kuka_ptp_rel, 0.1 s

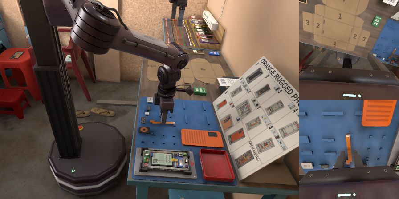R joints 58 74 -86 101 -65 -13 120, 388 -385 36, 0 0 -100, -11 -99 0, 23. L joints 118 9 -111 82 -78 30 161, 512 17 314, 0 0 -100, 0 -100 0, 110. Torso joints 796. Base. Camera 200 -1003 607, 16 78 -60, 99 -16 6

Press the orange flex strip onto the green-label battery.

R: PTP_REL {A1 -0.02, A2 -0.02, A3 -0.01, A4 0.05, A5 0.01, A6 -0.05, A7 0.06}
